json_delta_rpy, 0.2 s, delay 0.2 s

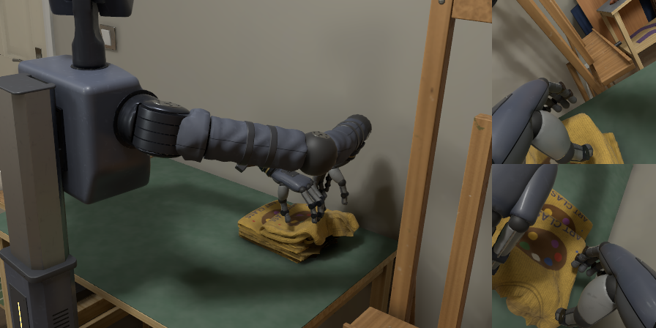R 612 -266 123, 3 -25 -97, -6 97 -25, 68, tips 15 5 124, 21 88 125, 4 88 125, -13 88 121, -27 90 109. L 463 -286 124, 3 -31 -95, -16 94 -31, 68, tips 15 -5 124, 21 -89 125, 4 -88 125, -13 -89 121, -28 -91 109. Base. Camera -672 -1185 858, 66 64 -38, 70 -71 3

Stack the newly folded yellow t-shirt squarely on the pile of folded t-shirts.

{"right": {"position": {"x": 0.4, "y": -1.5, "z": 0.4}, "rotation": {"roll": 0.0, "pitch": 0.0, "yaw": -0.5}}}
